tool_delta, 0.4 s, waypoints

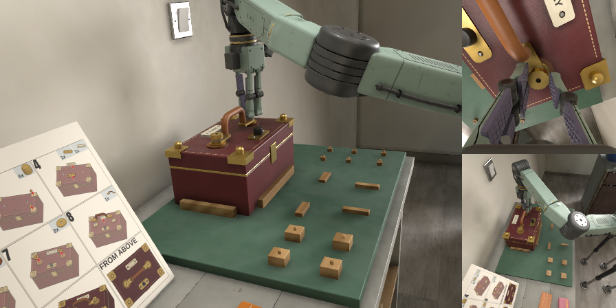R 21 241 986, 0 100 0, -61 0 79, 26. Camera 1223, -3 34 94, 100 8 0

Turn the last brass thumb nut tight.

R501500500500500394513
